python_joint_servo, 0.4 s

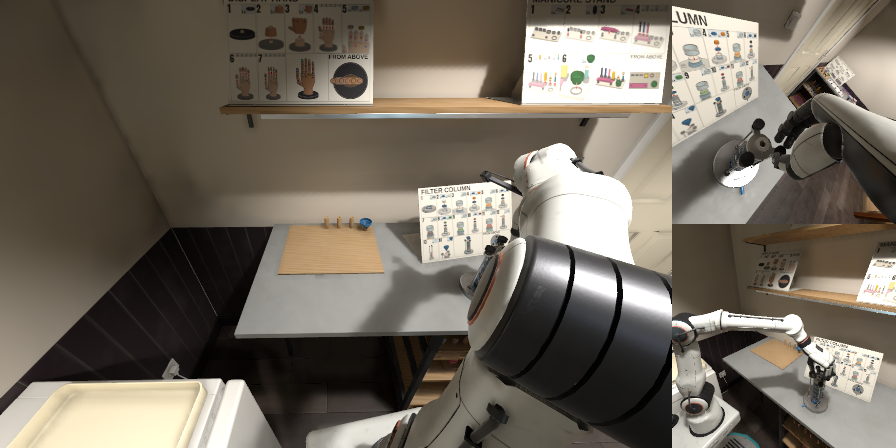R joints 47 0 98 -39 57 22, 423 -460 1133, -1 -3 -100, 27 -96 3, 18, tips 21 47 176, 34 87 177, 9 87 177, -14 57 94, -30 56 84. Torso joints 469. Base. Camera 27 140 1553, 81 -14 -57, -17 -99 0
arm.servo_j([0.817, 0.001, 1.715, -0.675, 1.003, 0.381])
arm.gripper.move(0.018)
arm.move_thumb(0.021, 0.047, 0.176)
arm.move_index(0.034, 0.087, 0.177)
arm.move_middle(0.009, 0.087, 0.177)
arm.move_ring(-0.014, 0.057, 0.094)
arm.move_little(-0.030, 0.056, 0.084)
torso.move(0.469)
base.move(0.000, 0.000, 0.000)

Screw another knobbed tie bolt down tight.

arm.servo_j([0.944, -0.019, 1.737, -0.138, 0.878, -0.387])
arm.gripper.move(0.008)
arm.move_thumb(0.022, 0.046, 0.177)
arm.move_index(0.034, 0.088, 0.178)
arm.move_middle(0.009, 0.085, 0.178)
arm.move_ring(-0.014, 0.056, 0.093)
arm.move_little(-0.029, 0.056, 0.084)
